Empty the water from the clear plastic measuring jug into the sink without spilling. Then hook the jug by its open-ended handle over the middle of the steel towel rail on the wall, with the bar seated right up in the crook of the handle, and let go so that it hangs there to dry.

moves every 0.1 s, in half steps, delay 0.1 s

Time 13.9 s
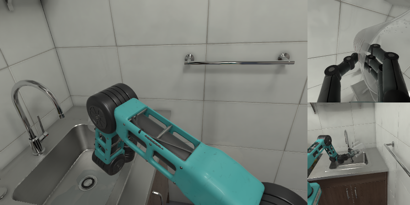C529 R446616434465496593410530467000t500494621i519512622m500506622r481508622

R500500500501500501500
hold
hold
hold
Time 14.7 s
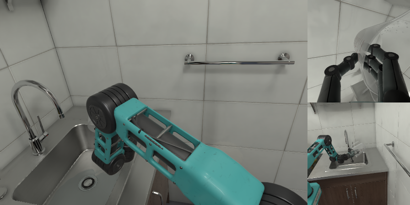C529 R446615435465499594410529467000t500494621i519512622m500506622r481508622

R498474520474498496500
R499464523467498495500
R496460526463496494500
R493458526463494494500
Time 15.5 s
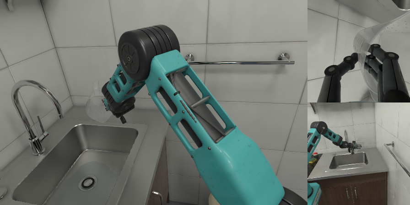C529 R445603444464542583414518453000t500494621i519512622m500506622r481508622

R559458499472508502500
R586454488475514504500
R602454481478518504500
R612452479479520506500
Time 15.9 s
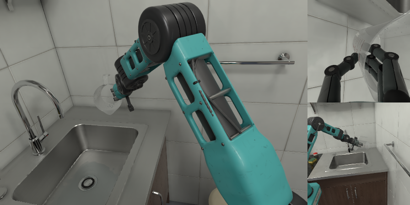C529 R459594443469557576410509457000t500494621i519512622m500506622r481508622

R613452478479520506500
R616454477479518506500
R616460477480516504500
R618466479483516504500
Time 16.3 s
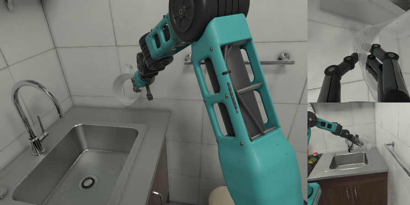C529 R486583438478568569405499470000t500494621i519512622m500506622r481508622

R615474476486514504500
R619476477489512503500
R625478477487512502500
R629480475486512504500
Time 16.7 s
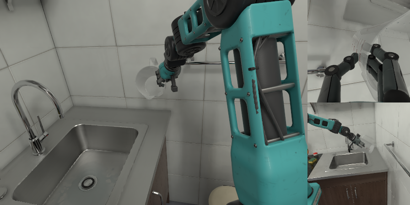C529 R511578433482574564402495479000t500494621i519512622m500506622r481508622

R627480474486512504500
R622478474489510503500
R619480477490510502500
R622480477487512502500
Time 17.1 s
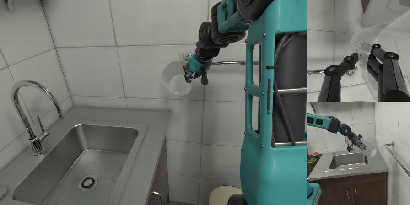C529 R534575429485579560401491487000t500494621i519512622m500506622r481508622

R623480476487512502500
R626478475489512503500
R626478475489512503500
R623480476487510502500
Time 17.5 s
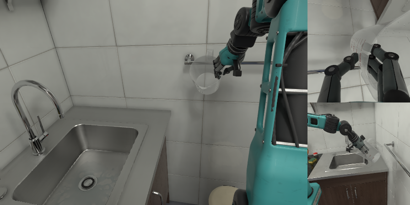C529 R560570424488584554401489496000t500494621i519512622m500506622r481508622

R616482477487510502500
R597486481490510502500
R578486484493508502500t500521487m500487494
R552490490496504502500
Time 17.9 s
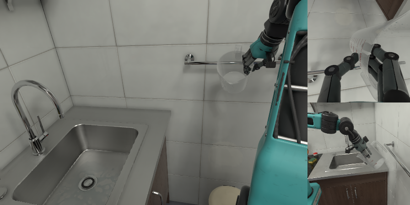C529 R583567419491588547401487504000t500494621i519512623m500506622r481508622

R532494494497502500500
R514498496
R506500500500502500500
hold
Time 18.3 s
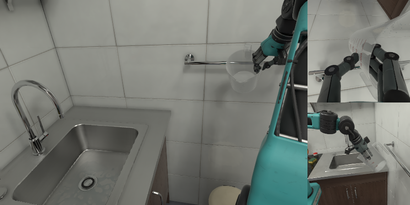C529 R589566418491588546401487505000t500494621i519513623m500507622r481508622

hold
R501500508500494500500
R503500518503488500500
R503502532504482498500
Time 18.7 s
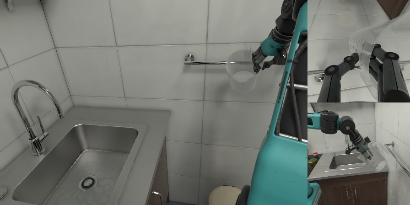C529 R589566420490588546401487502000t500494621i519513623m500507622r481508622

R503502542505476497500
R504506549505472497500
R506506548504474498500
R506510545501482501500
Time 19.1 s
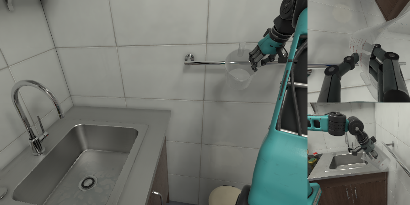C529 R590567428484587546402489486000t500495621i519513623m500507622r481508622

R505516539499488501500
R508522536494494500500
R508526534492498503500
R508530531492500503500
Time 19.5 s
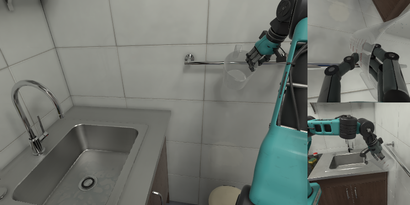C529 R591571437480589542403489479000t500495621i519513623m500507622r481508622

R507534528493500502500
R506536527493500502500
R506538527492500503500
R506538527492502503500
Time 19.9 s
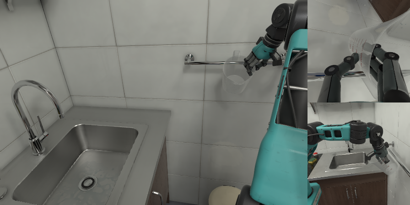C529 R593578442479591537403486479000t500495621i519513623m500507623r481508622

R504536525493500502500
R504528520496500502500
R504522514
R502516510499500501500
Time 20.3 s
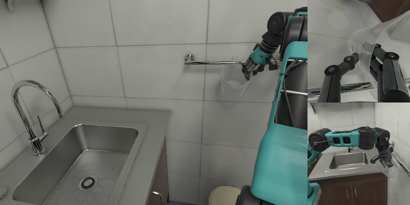C529 R593585447478592532403484480000t500495621i519513623m500507623r481508622

R503514508
R503512505499500501500
R502508504
hold
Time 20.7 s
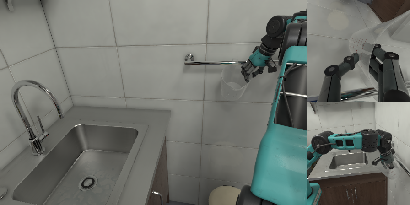C529 R594588449477592531403483480000t500495621i519513623m500507623r481508622

hold
hold
R500502500499500499500t500511495i500495499m500493497r500491496
Rt500499500i500499500m500499500r500499500
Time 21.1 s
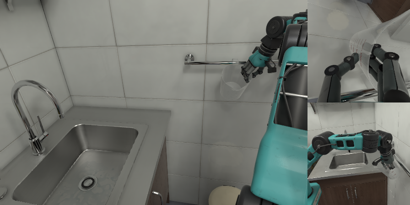C529 R594588449477592532403483480000t500495621i519513623m500507623r481508622

Ri500501500m500501500r500501500
hold
Rt500500499i500501499m500501499r500501499
Ri500502500m500501500
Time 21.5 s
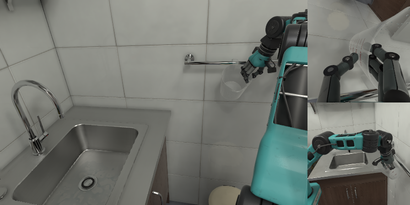C529 R594588449478592531403483480001t500492621i519514623m500508623r481510623

Rt500495500i500505500m500505500r500505500
Rt500488500i500508500m500509500r500510500
Rt500485501i500511500m500512500r500512501
Rt500485500i500512500m500513500r500512500
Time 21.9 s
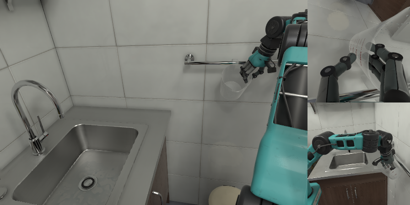C529 R594588449478592531403483480014t500486621i519520623m500514623r481516622

Rt500489500i500509500m500510500r500509500
Rt500493500i500505500r500505500
Ri500501500
Ri500499500
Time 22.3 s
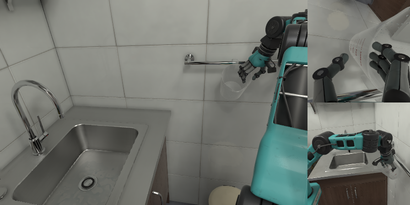C529 R594588449478592531403483480037t500474621i519530623m500525623r481526623

R500498497i500498500
R500494494i500497500
R498484487
R495474482
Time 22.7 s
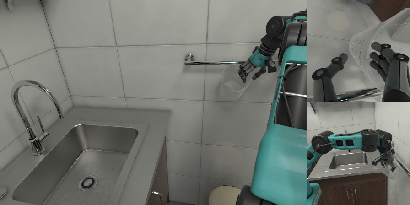C529 R594587448478592531403483480039t500473621i519528623m500526623r481526623

R493464472
R492462466
R490456454
R487454443
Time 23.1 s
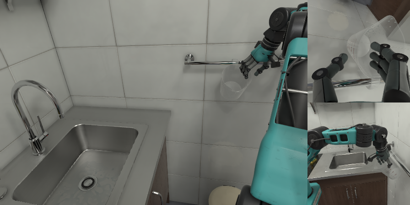C529 R592580442478592531403483480039t500473621i519527623m500526623r481526623

R483450432
R483452426
R486460434
R490472454
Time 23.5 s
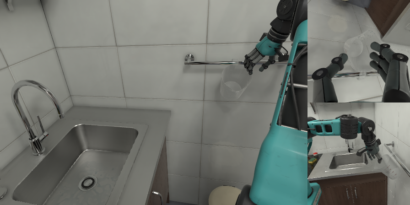C529 R589569426478592532403483480039t500473621i519527623m500526623r481526623

R493486475
hold
hold
hold
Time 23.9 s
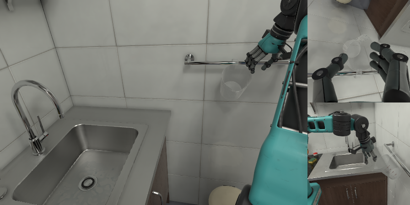C529 R588567423478592531403483480039t500473621i519527623m500526623r481526623

hold
hold
hold
hold
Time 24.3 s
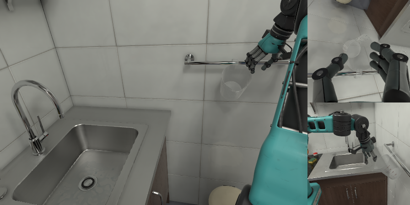C529 R588567423478592531403483480039t500473621i519527623m500526623r481526623

hold
hold
hold
hold
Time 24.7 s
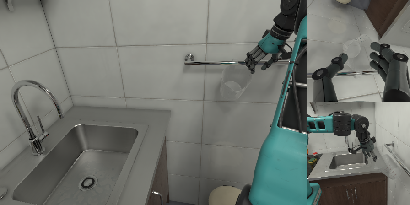C529 R588567423478592531403483480039t500473621i519527623m500526623r481526623

hold
hold
hold
hold
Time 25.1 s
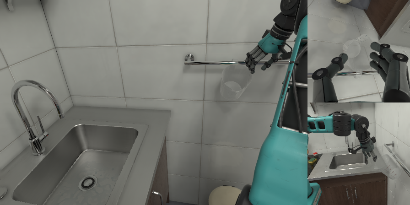C529 R588567423478592531403483480039t500473621i519527623m500526623r481526623

done
